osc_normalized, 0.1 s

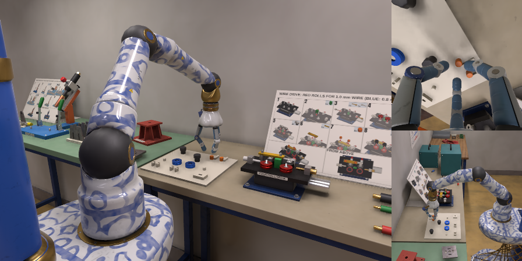R 576 37 48, 0 0 -100, 42 -91 0, 32, tips 0 -24 147, 21 12 147, -20 12 147. Base. Camera -300 -450 389, 82 52 -26, 53 -85 -2

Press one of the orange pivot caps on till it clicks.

[-0.001, -0.002, -0.057, 0.008, 0.006, 0.000, 0.55, 0.000, 0.000, 0.000, 0.000, 0.000, 0.000, 0.000, 0.000, 0.000, 0.000, 0.000, 0.000]
